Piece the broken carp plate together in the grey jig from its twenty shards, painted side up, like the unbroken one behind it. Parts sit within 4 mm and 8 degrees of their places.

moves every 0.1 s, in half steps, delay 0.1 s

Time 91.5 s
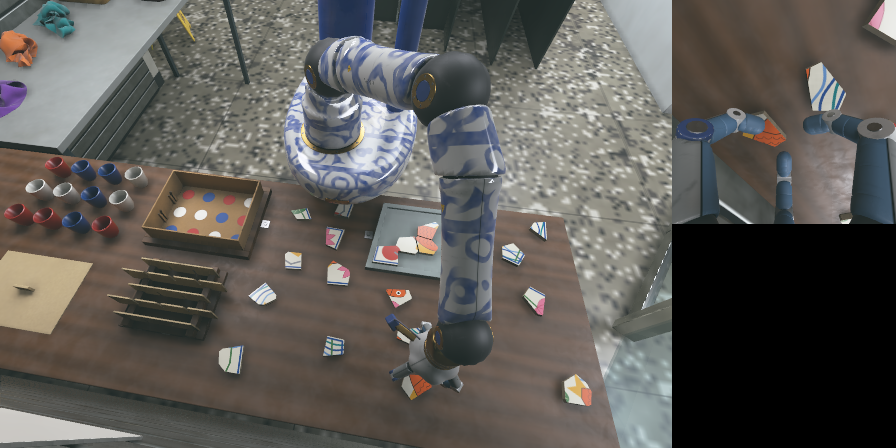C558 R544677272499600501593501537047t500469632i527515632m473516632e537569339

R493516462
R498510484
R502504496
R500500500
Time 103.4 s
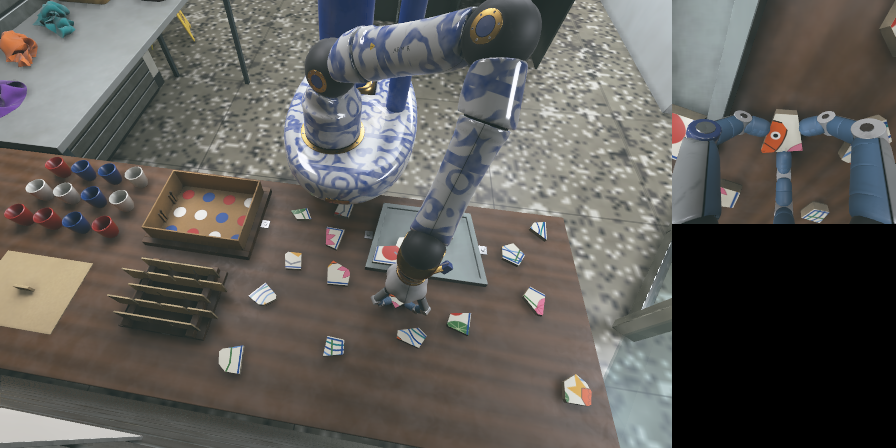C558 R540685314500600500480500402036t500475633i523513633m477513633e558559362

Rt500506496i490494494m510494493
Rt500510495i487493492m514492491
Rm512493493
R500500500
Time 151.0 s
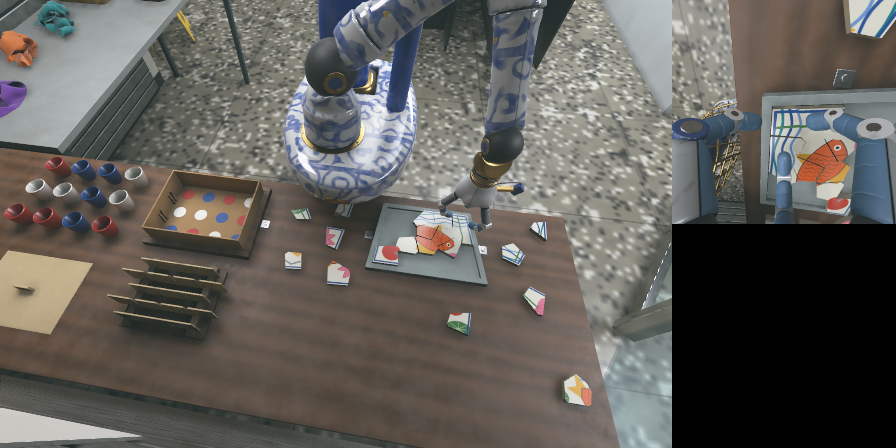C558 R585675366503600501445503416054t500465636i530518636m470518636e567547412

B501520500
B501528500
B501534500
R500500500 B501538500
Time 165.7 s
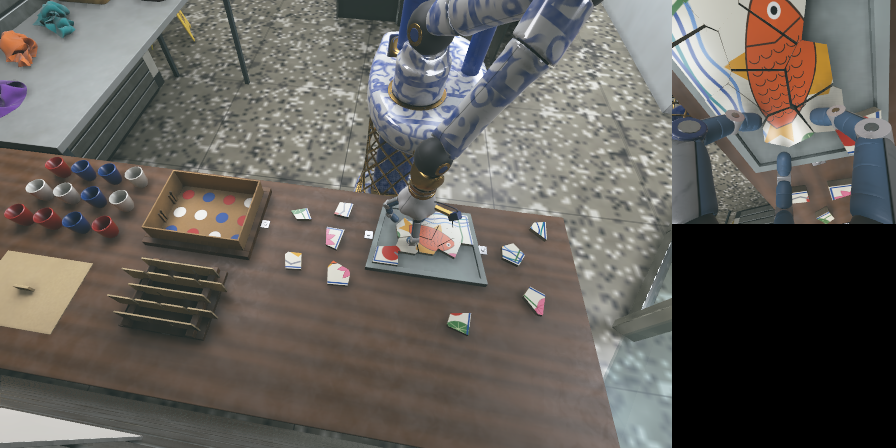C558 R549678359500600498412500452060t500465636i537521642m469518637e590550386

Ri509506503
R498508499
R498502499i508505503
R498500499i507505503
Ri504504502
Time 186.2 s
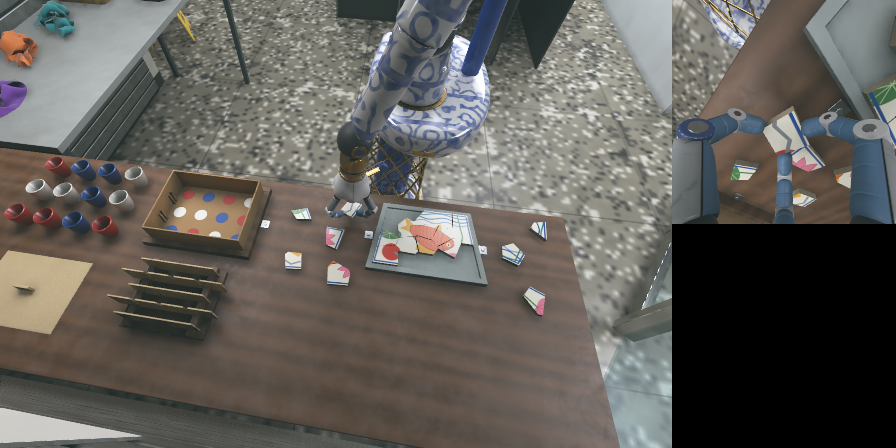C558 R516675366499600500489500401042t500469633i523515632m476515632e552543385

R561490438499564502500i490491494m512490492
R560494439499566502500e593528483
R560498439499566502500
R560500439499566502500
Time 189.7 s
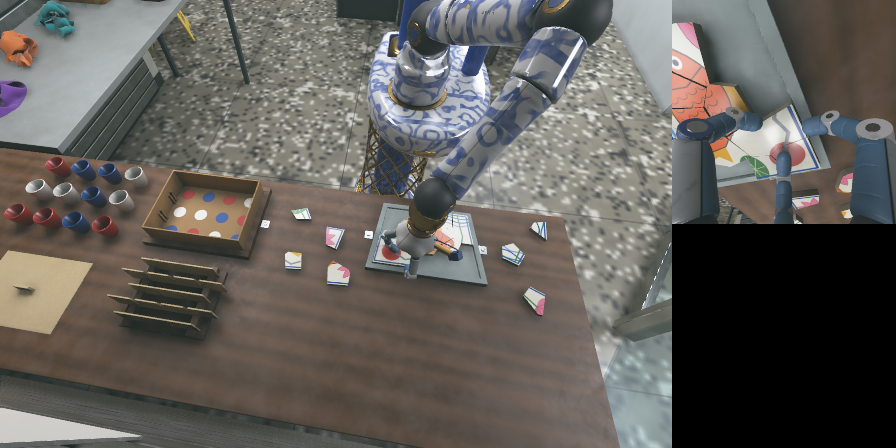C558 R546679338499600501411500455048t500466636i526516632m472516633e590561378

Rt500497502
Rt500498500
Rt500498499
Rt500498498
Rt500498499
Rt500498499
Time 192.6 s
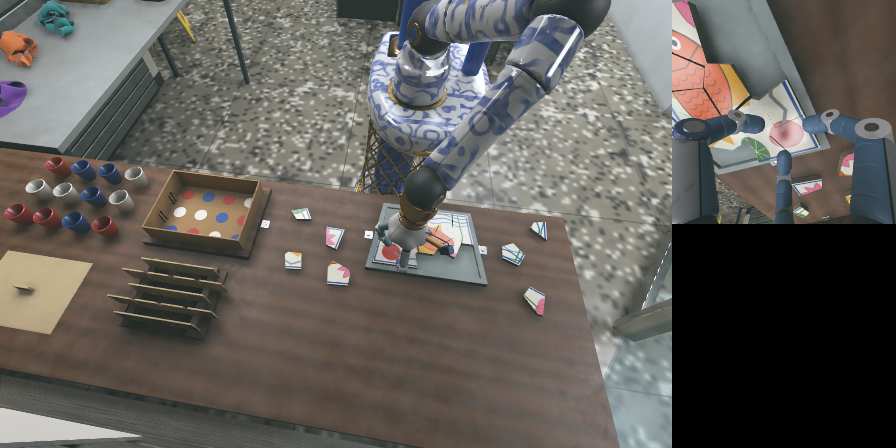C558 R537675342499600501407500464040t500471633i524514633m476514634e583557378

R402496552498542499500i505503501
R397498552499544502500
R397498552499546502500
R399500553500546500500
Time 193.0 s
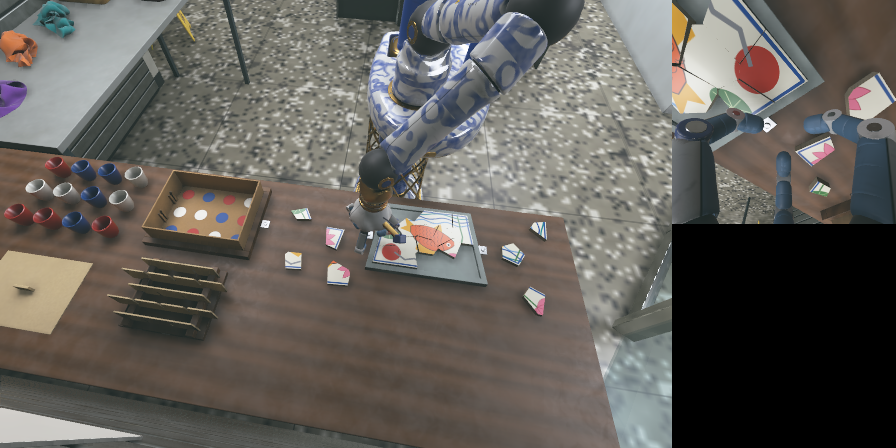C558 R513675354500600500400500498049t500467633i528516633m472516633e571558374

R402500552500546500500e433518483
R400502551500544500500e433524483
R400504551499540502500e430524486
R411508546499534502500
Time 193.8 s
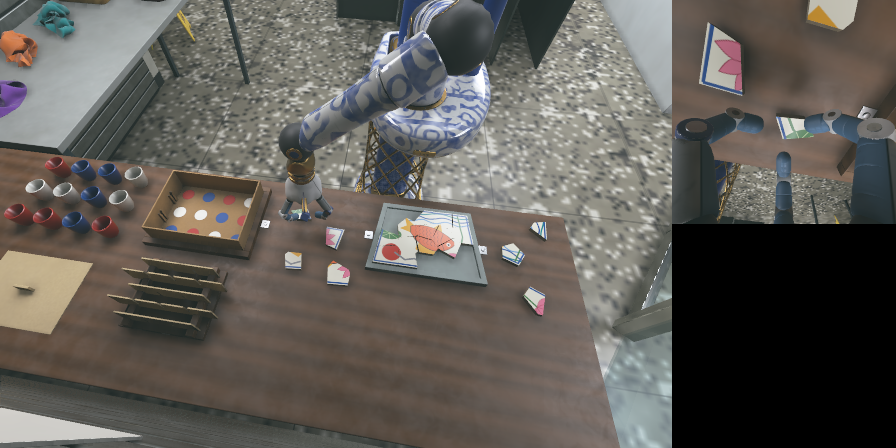C558 R481678371501600500409501542049t500467633i528516634m472516633e545566370

hold
hold
hold
hold
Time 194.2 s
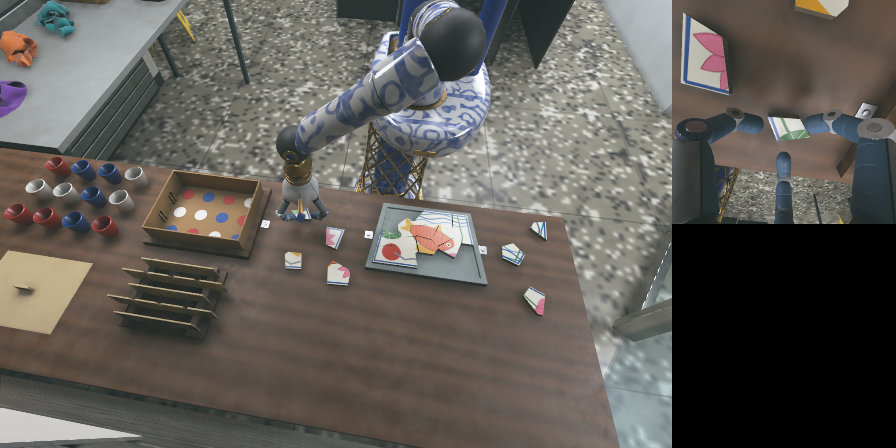C558 R481679371500600500410500543049t500467633i528516634m472516633e545566370

R500512500
R502524501
R502530501
R502524501
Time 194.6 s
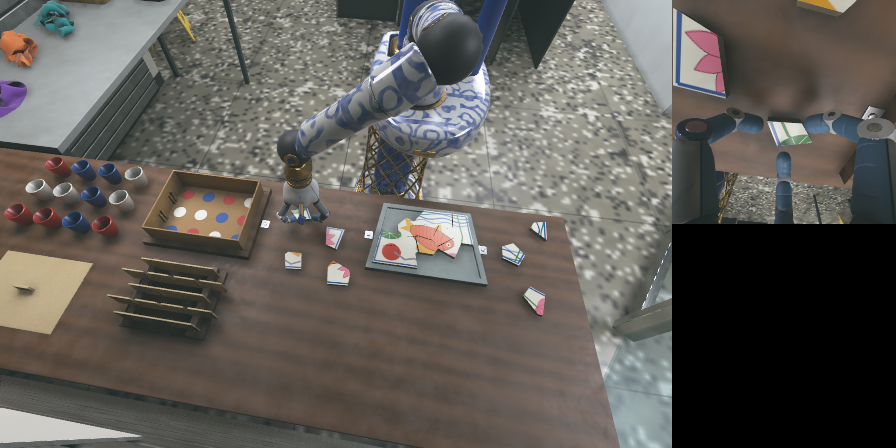C558 R481684371500600500410500543049t500467633i528516634m472516633e544569369

hold
R500504500
hold
R500500500
Rt500503499i498499499m503499499
Rt500509499i493496499m507496499
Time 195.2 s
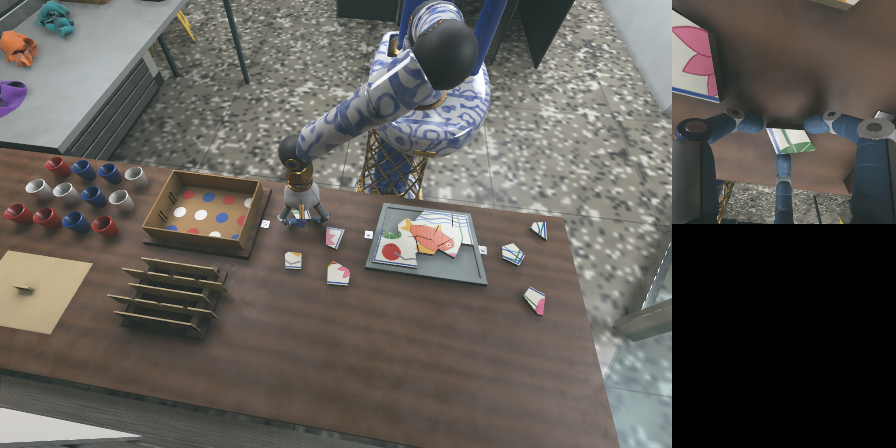C558 R481685371500600500410500543049t500468633i528516633m472516633e543570369

Rt500512499i490494499m510494499
Rt500509500i498499500m503498500
Rt500501498i492496496m507497497
Rt500501497i489494493m511495494
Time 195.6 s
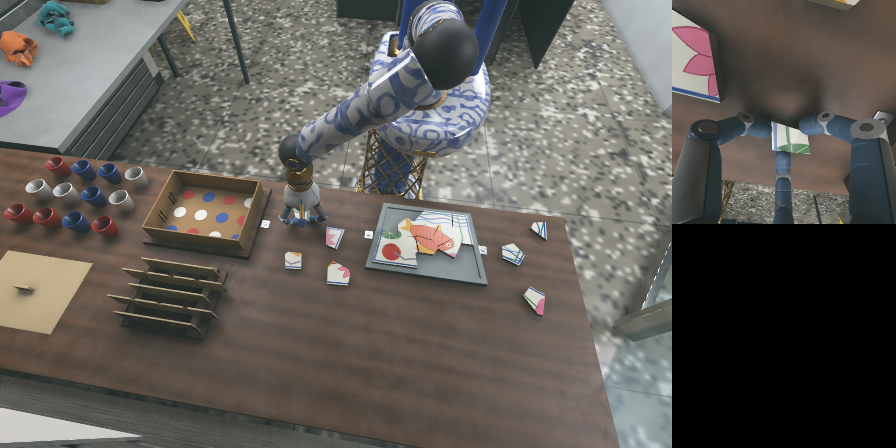C558 R481685371500600500410500543035t500477632i523513633m477512632e543570369

Rt500504495i484491490m515493491
hold
Ri485494492
Rt500503498m514498493
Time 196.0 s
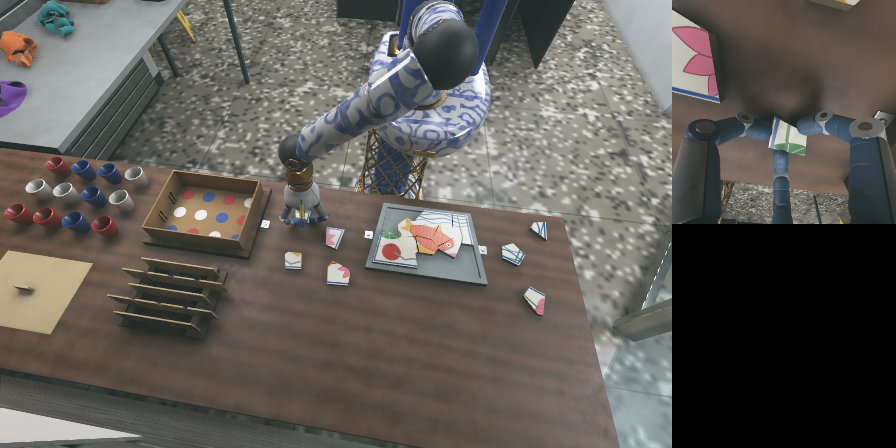C558 R481685371500600500410500543032t500478630i523511632m478508631e543570369

Rt500503499
hold
Rm514499493
R500496500i485494491
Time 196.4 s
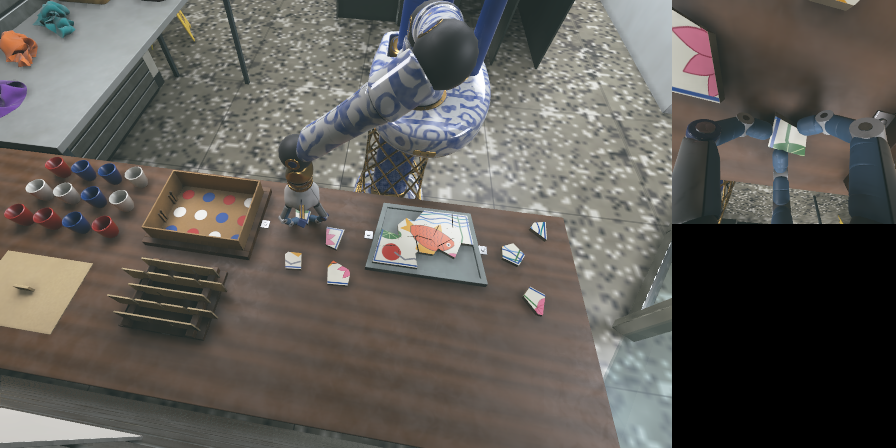C558 R481685371500600500410500543032t500478630i523511632m478508631e543570369

R503482499500494500500
R509466500500486500500m514500493e519478506
R523462497500468500500e526468510
R536466494500448500500m515500493e529462513
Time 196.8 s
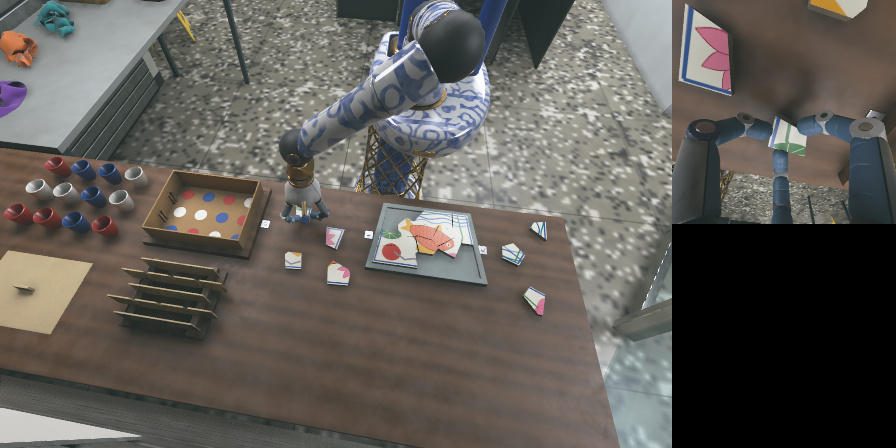C558 R483680371499600500405499532032t500478630i523511632m478508631e547565370

R544474491500434500500e529458518
R550482492500428500500e527460519
R550486492500424500500m515500493e524462520
R547490493501424498500i484494491
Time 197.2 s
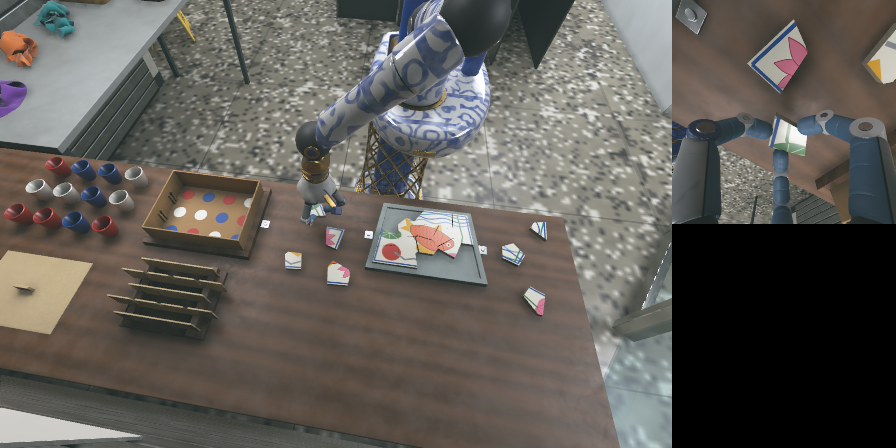C558 R493675369499600498402499482032t500478630i523511632m478508631e553556374

R545494494501424498500m515501493
R545496492501424498500
R545496492498424499500e510474518
R545498494498424499500t500502499i484494490e507476519
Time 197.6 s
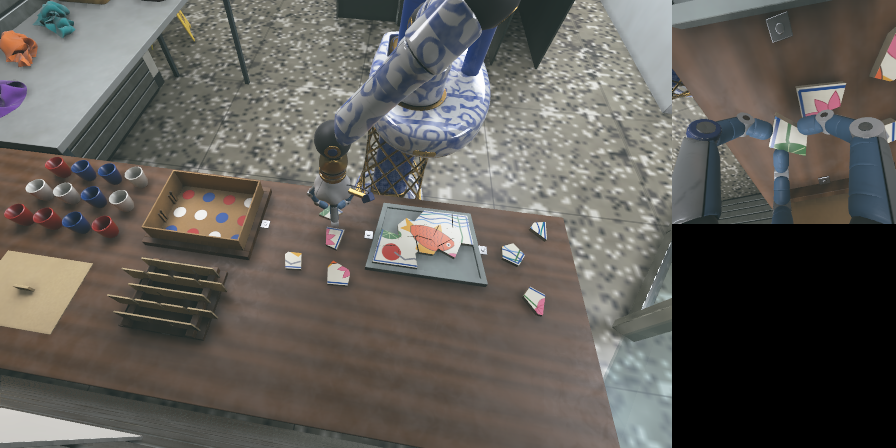C558 R503674368500600497426498433032t500478630i523511633m478509631e555550378

R542500495501424498500
R542500495501424498500
R543500493499424497500
R543500493499426497500i483495490
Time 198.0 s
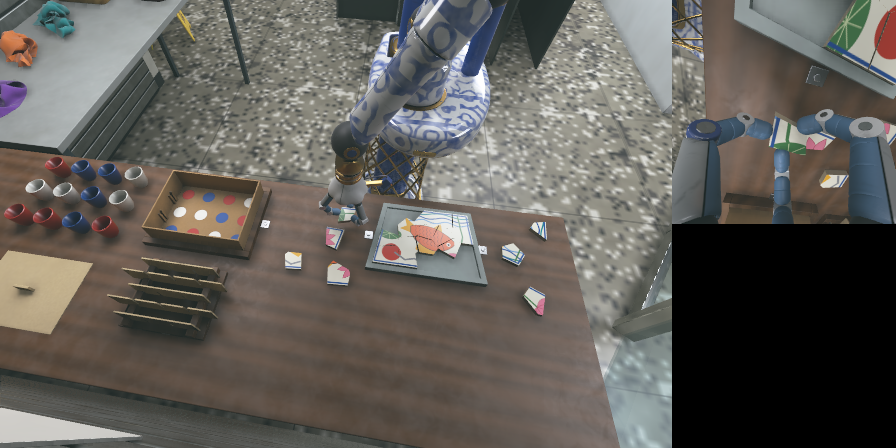C558 R513674366502600497479497402031t500478630i524510632m479510631e555545382

R544500491499424497500e503484512
R545500492499424497500e507488510
R547500493501424498500i482496490
R547500493501424498500t500502500
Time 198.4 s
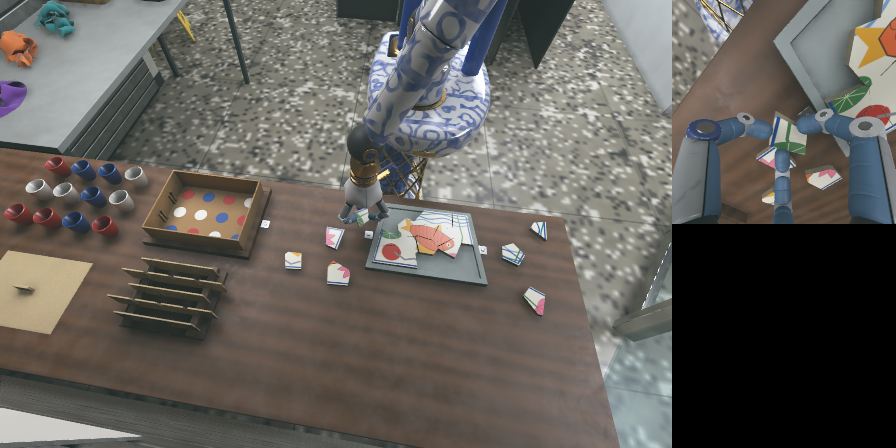C558 R521674365504600498527497404031t500478630i524510632m479510631e556542385

R550502492499424497500
R551504490499426497500t500501500
R548504491501434498500
R545506492501446498500i482497490
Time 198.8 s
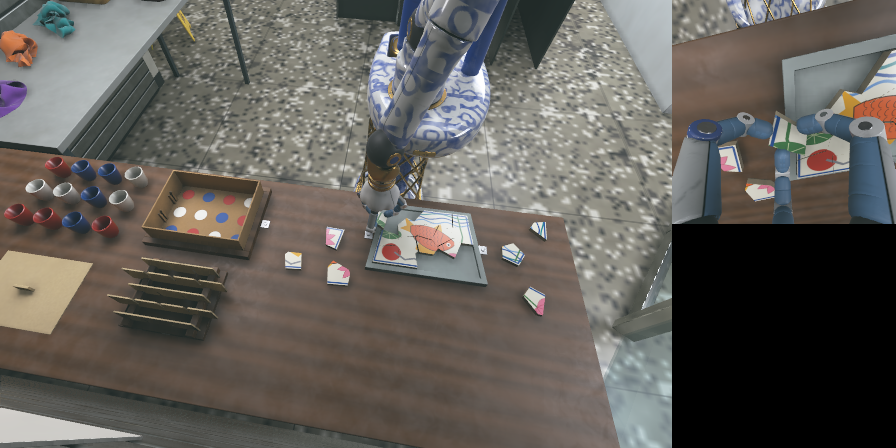C558 R533675363505600500575496434031t500478631i524510632m479510632e557540386

R534510493501464498500i482497489m515499492
R521512496500480500500e508508493
R512508499498492499500e507506494
Ri482497490e503502497
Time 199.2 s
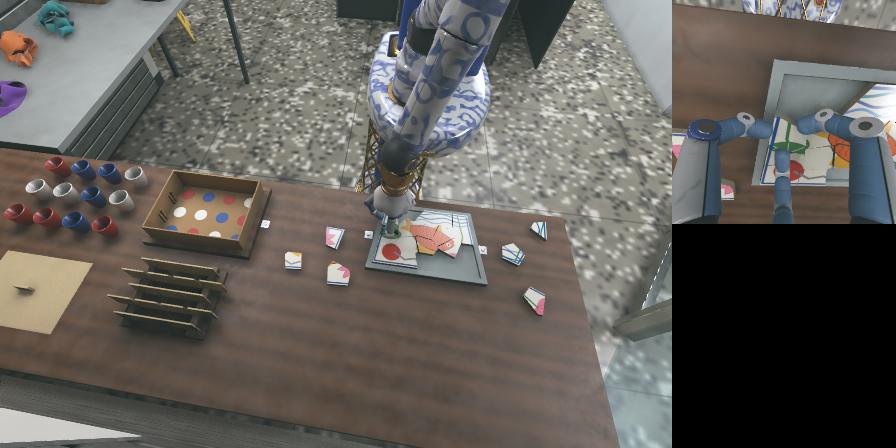C558 R537677362506600501583496445032t500478631i524510632m479510632e558541385

R500500500500500500500i482498490
Rm515498492
hold
hold
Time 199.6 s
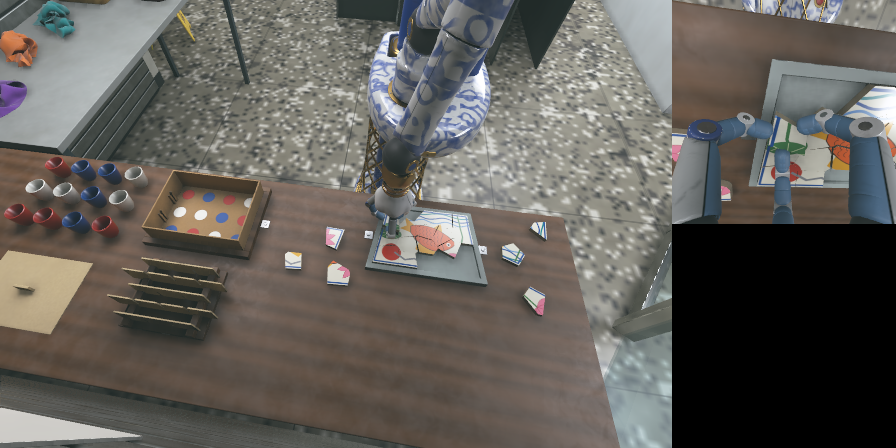C558 R537677362505600501584496445031t500478631i523510632m479510632e559542385

hold
R498500499501502503500
R496500498501502507500i482498490
R496502498
R498506499
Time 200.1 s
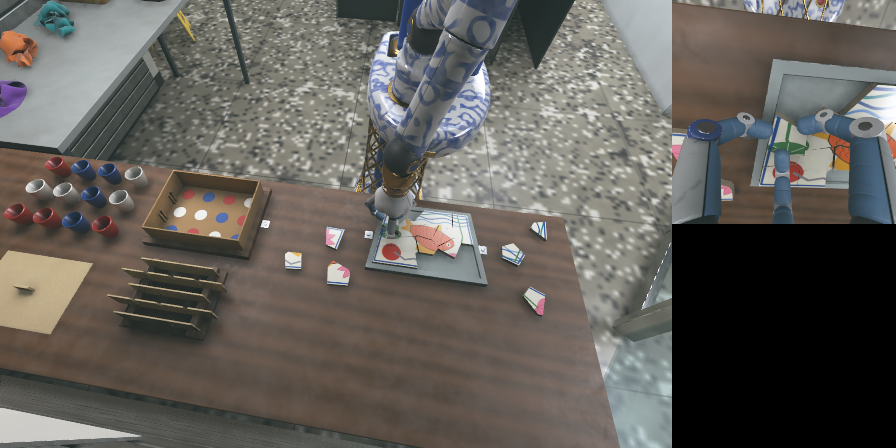C558 R537677362503600501583499445031t500478631i523510632m479510632e561542385

R498508499
R500508500
R503508499
R503506497t500499500
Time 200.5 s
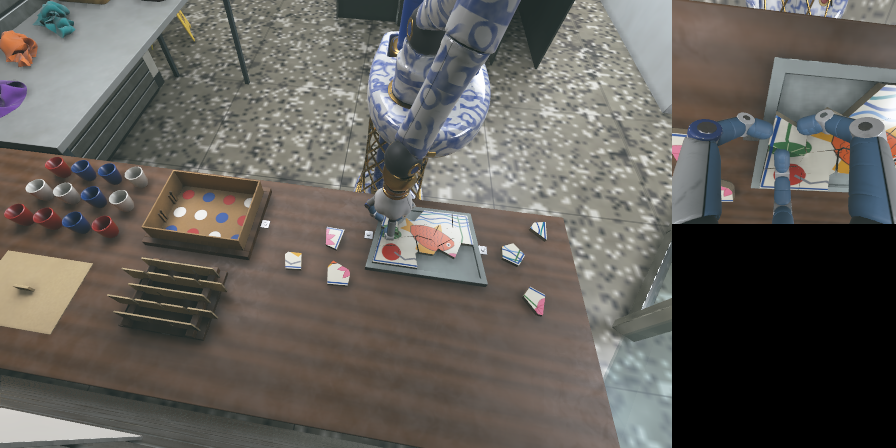C558 R536679361502600501583499444031t500478631i523511632m478510632e560543384

Ri481498489
Rt500503498i485494492m513495493
R500500500t500504497
hold
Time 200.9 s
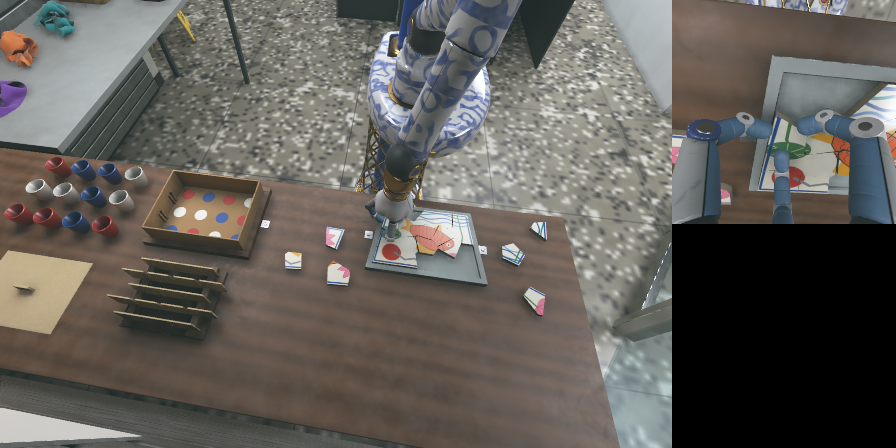C558 R537680361502600501583499444031t500478630i523510632m478508632e560544383

Ri486495492
Rt500503499i489496495m510497495
Rt500501499i496499498m504499498
Rt500499500i501500500m499500500
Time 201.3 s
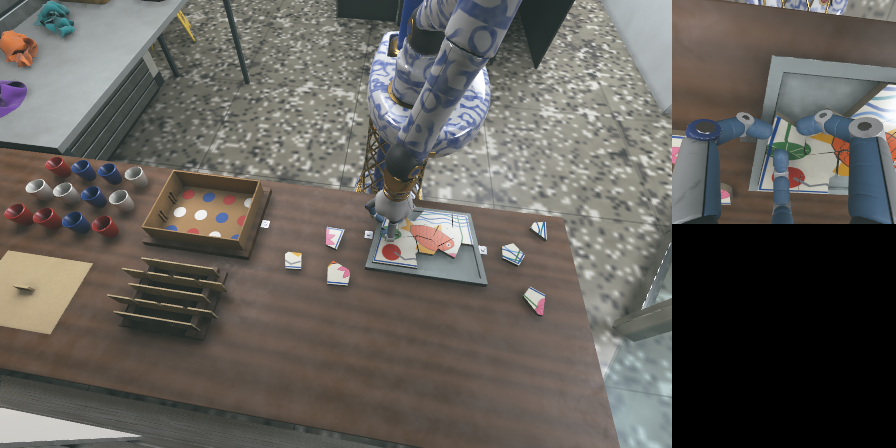C558 R537680361502600501583499444031t500478630i523510632m478508632e560544383

Rt500498500i501501500m499501500
Rt500497500i502501500m498501500
Rt500497501i502502500m498502500
Ri501502500m499503500
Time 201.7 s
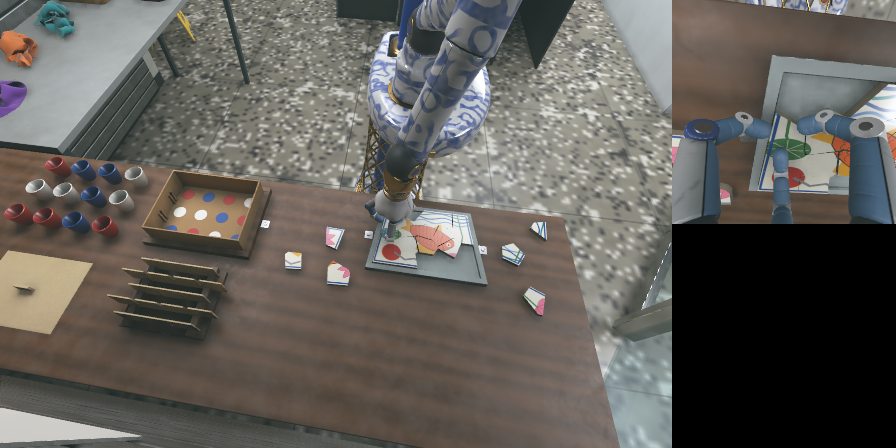C558 R537680361502600501583499444036t500475630i524511632m476509632e560544383

Rt500498502i500502500m500504501
hold
hold
Ri500501500
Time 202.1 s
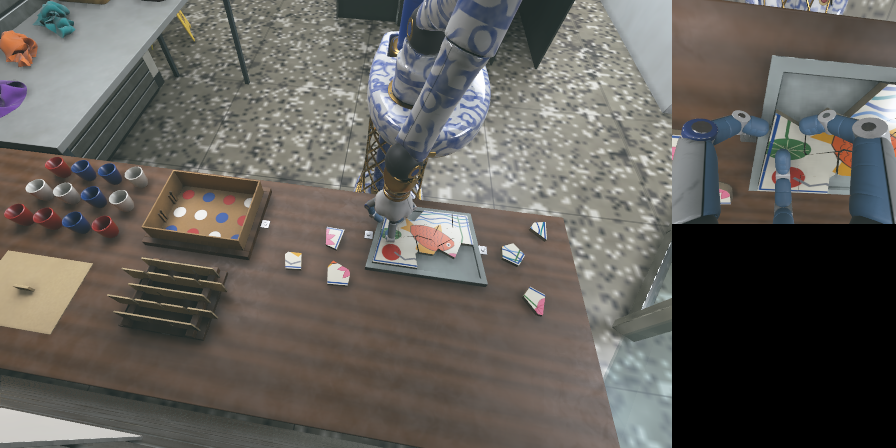C558 R537680361502600501583499444039t500473632i524513632m476513633e560544383

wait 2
R500490500t500495501i504503501m495503501
R503482499t500492504i507504505m493505505
R517476497500498500500m493504504
R532478492500492500500
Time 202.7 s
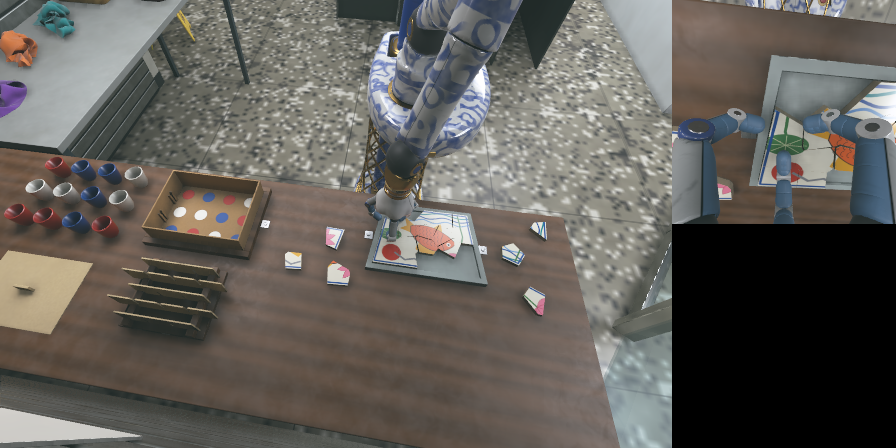C558 R538677361502600501583499445052t500466636i530517636m471517636e563542385

R559482485500478500500
R583488481500462500500
R598494476499450502500
R604496474499442502500
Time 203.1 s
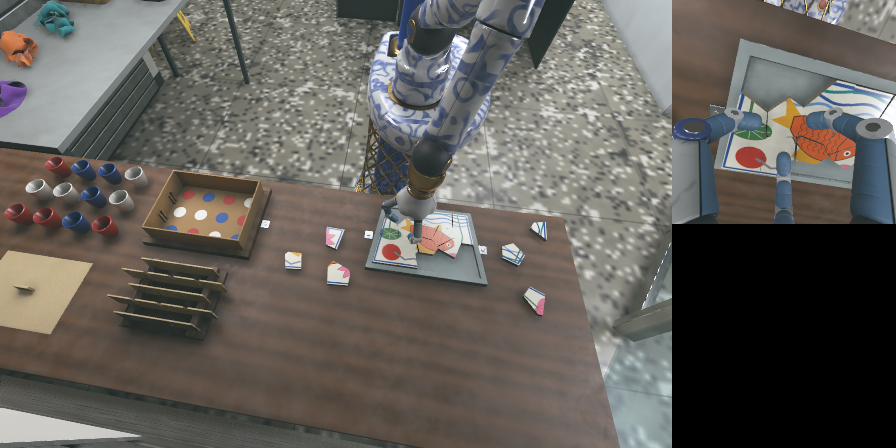C558 R554674357501600502594499467055t500465636i531517637m469517637e573540389

R601498475500438500500
R601500475498434499500e550508511
R599500475498434499500
R598500476498434499500
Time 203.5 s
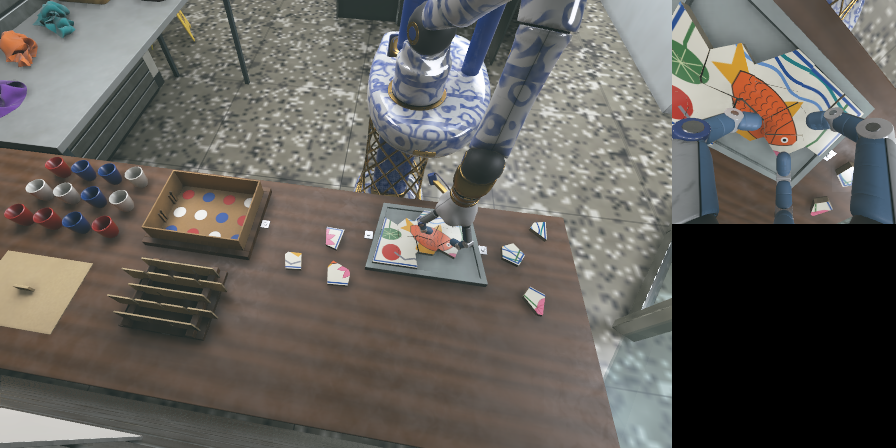C558 R578674351500600501598500519055t500465636i531517637m469517637e584541391

R598500476500434500500
R598502476500436500500
R603502476499438497500e540520505
R603504476499440497500
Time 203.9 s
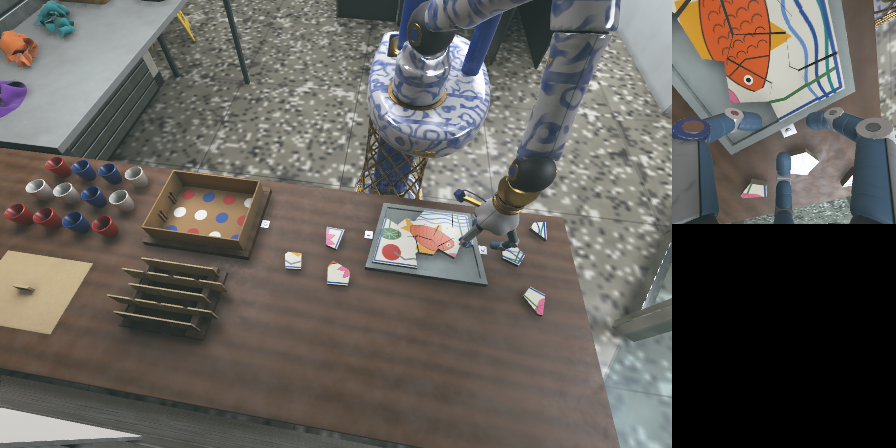C558 R599674346500600501579500561055t500465636i531517637m469517637e592545392

R593508478498450499500
R578512483498462499500
R553518489499476497500
R532520492499486497500
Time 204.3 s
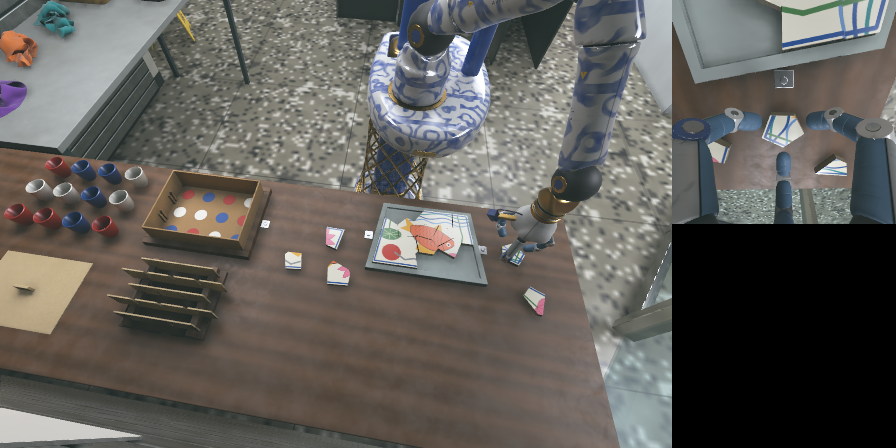C558 R613677343500600500561500579055t500465636i531517637m469517637e599550391

R512514497
hold
hold
R498498499500500500500
